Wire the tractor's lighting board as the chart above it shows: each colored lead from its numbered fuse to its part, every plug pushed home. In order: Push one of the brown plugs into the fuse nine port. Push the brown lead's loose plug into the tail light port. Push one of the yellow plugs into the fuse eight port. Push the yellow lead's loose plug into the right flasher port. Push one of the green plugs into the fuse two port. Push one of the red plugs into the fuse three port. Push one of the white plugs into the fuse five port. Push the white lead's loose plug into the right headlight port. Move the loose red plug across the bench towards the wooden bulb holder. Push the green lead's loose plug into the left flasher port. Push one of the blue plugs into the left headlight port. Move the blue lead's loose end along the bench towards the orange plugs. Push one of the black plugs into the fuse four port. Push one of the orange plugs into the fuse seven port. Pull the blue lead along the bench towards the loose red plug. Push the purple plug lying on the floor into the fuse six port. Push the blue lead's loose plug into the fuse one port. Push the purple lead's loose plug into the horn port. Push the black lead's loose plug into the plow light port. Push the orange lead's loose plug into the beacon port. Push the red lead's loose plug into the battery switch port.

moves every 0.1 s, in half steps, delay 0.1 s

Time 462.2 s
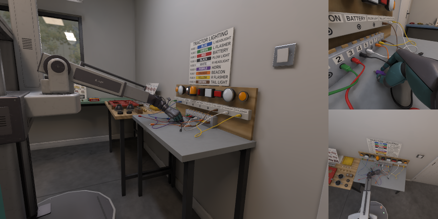C509 R532570545557579525553489416000t518536622i516563622m507536586r492532579l482533570e468528540

R503506499t498506498i501494499r500500499
Rt499519491i503480494m500499497r500499496l501499497
Rt501530482i506468486m500498496
R503504499t501531482i506467485m500498496r500499496l502499496
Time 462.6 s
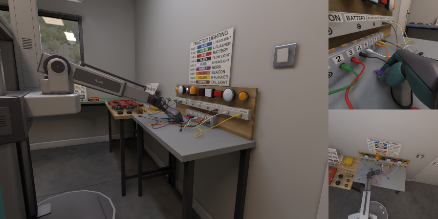C509 R532570545557578525553489416000t518538622i516560622m507536586r492531578l482533570e468528540

Rt501530484i506469486m500498496r500499496l502500496
Rt500527486i505471487m500498496r500499496l502500496
R500500500t500524488i505474489m500499496r500499496l501499496
R493494495t499522490i504477491m500499496r500499496l500499496
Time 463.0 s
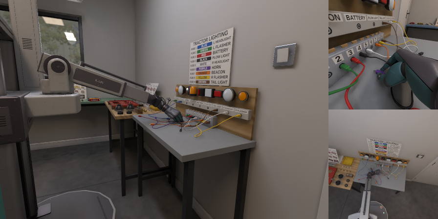C509 R532570545557579525553489416000t519539621i517559622m507533579r492530572l484532563e468528540

R485484490502500501500t499521491i504478492m500499496r500499496l500499496
R476462478t499516494i503483495m500499496r500499496l500500497
R474442467505504503500t500511496i502489497m500499496r500499496l501500497
R488424455511508505500i502489497m500500496r500500496
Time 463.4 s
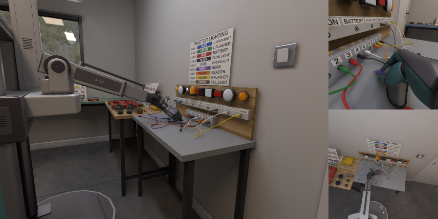C509 R529566543556579526553489416000t516538622i516560622m507532575r492529568l483531559e465525537

R515422447515510506500i501491498m500500497r500500496
R553450444519512508500t501509496i501494498m500500497
R582488452519512508500t501511496m500500498
R593524472517510507500t501512495i501492498
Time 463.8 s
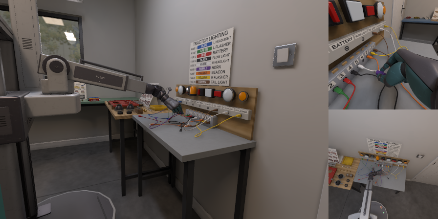C509 R532552533554578530547501412000t516537622i516559622m507532571r492528565l484531557e469510527

R586546489514508505500t502514494i501490497
R572548501508506503500t503517493i502487496
R555538509504504501500t503518493i503484495
R536526511502502501500t503524488i504476491
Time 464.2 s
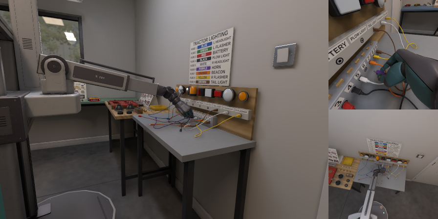C509 R549559530553577535542512410000t517538621i516560622m507532570r492528565l484531556e487514525

R521516508t503529485i505470488
R509508504t502521490i502479492r500501498
Rt502513495i501487496
Rt502511496i502491498
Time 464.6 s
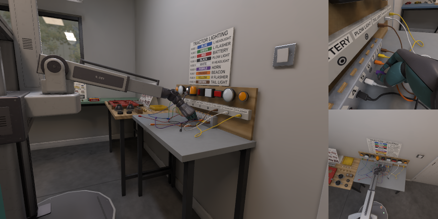C509 R555563531553577535541513410000t517538622i516559622m507532570r492529565l484531556e493518527

hold
R503500499i501489497
R509498501r499500498
R515498503i501491498
